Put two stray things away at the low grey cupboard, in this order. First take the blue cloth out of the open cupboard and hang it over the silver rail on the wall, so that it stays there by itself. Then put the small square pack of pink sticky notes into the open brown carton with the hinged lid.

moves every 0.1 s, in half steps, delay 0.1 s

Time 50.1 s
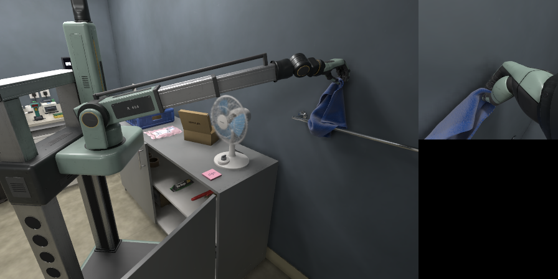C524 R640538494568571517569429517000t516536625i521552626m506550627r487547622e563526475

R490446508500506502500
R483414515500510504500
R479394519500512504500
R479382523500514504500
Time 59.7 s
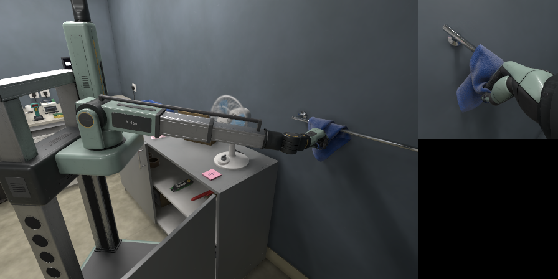C524 R623609477561571536561430537000t517536625i521553626m506550627r487547622e552588449

hold
hold
R500500500
hold
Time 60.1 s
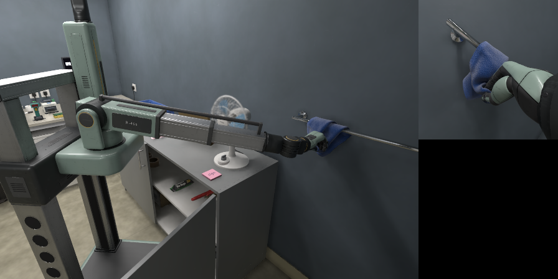C524 R623611478561571536561430537000t517536625i521553626m506550627r487547622e553590449

hold
hold
hold
hold
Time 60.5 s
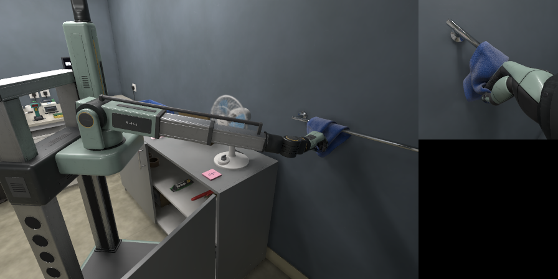C524 R623611478560571536561430537000t517536625i521553626m506550627r487547622e553590449

hold
hold
hold
hold
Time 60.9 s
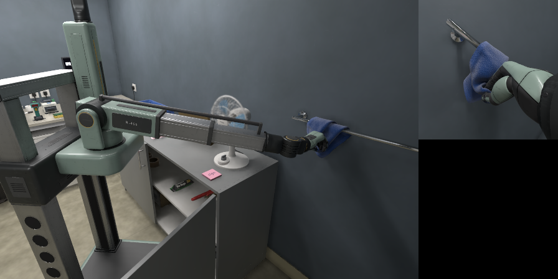C524 R623611478560571536561430537000t517536625i521553626m506550627r487547622e553590449

Rt503534484i498479490m499487493r500501500
Rt501522491i499489495m498495496r500506500
Rt499503498i500504499m499508498r499517502
Rt499493499i500513500m500515499r500517500
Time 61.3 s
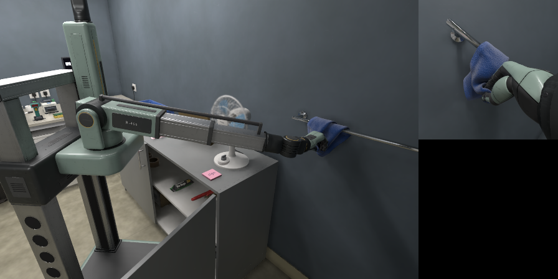C524 R623611478560571536561430537001t516537624i521555626m503552626r487553622e553590449

Rt498490500i500514500m501515499
Rt499489501i500511499m501511500r501505499
Rt500495500i500503499m501504500
Rt500499500i500499499
